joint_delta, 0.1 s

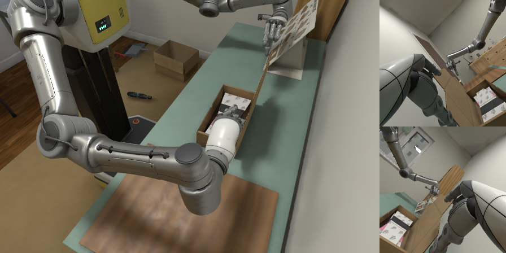R joints 47 45 -16 66 132 -85 -78, 690 -226 1042, 5 73 -68, -7 68 73, 73, tips 9 -11 133, 16 110 135, 6 47 83, -12 43 77. L joints 41 43 -9 75 127 -81 -71, 677 222 1045, 8 -73 -68, 3 68 -73, 73, tips 9 11 133, 16 -110 135, 6 -47 81, -11 -44 71. Torso joints 752. Base. Camera 771 -633 1525, -29 58 -76, 90 44 0

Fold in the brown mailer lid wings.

R500500500500500500500499t500500500i500503499m500499497r501501494 L500500500500500500500501t500500500i501497499m500500500r500501500 B500500500
